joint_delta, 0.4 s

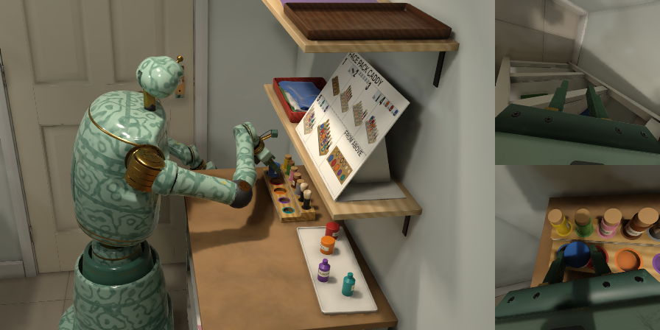R joints 83 0 -70 91 65 -108 -85, 601 101 853, 60 20 -77, 30 -95 -2, 44. L joints -11 54 -14 127 28 -64 -24, 410 333 622, 56 0 -83, 83 0 56, 35. Torso joints 173. Base. Camera 154 -1751 1896, 16 86 -48, 99 -16 4

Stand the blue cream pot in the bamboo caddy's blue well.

R507450490435475530489490 L500500500500500501500500 B500500500
